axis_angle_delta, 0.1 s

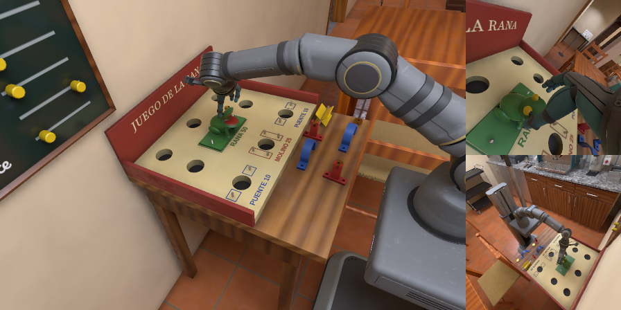R 642 -100 127, 17 -1 -99, 3 -100 1, 73, tips 13 -3 105, 18 83 105, 3 82 105. Base. Camera 258 495 623, 38 -60 -70, -88 -47 -8

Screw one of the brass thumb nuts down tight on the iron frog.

position: -3.5 -1.8 3.0; rotation: -0.07 0.14 0.99 5.1; gripper: 7.2; thumb: 0.0 0.0 0.0; index: 0.0 -0.1 0.0; middle: 0.1 0.0 0.0
base: 0.0 0.0 0.0
